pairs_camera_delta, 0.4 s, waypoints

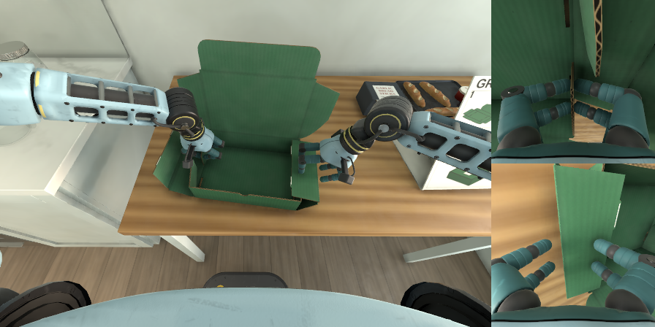R 176 19 534, -38 46 80, -91 -33 -25, 53, tips 19 -35 118, 19 34 117, -19 35 117, -19 -35 117. L -124 -33 609, 4 35 93, -98 -14 10, 0, tips 19 8 109, 19 -9 108, -19 -8 108, -19 8 109. Base. Head 0 56. Camera 515, 0 -56 -83

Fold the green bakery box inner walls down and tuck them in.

R: position x=+2 y=+4 z=+6 rotation rx=-0.3 ry=+0.9 rz=-0.6 grip=+1 thumb thumb_x=+0 thumb_y=+0 thumb_z=+0 index index_x=+0 index_y=+2 index_z=+1 middle middle_x=+0 middle_y=+5 middle_z=+0 ring ring_x=+0 ring_y=+0 ring_z=+1 | L: position x=+0 y=+0 z=+1 rotation rx=+0.0 ry=+0.0 rz=+0.2 grip=+16 thumb thumb_x=+0 thumb_y=+8 thumb_z=+0 index index_x=+0 index_y=-7 index_z=+0 middle middle_x=+0 middle_y=-7 middle_z=+0 ring ring_x=+0 ring_y=+9 ring_z=+0 | base forward=+0 left=+0 turn_left=+0.0
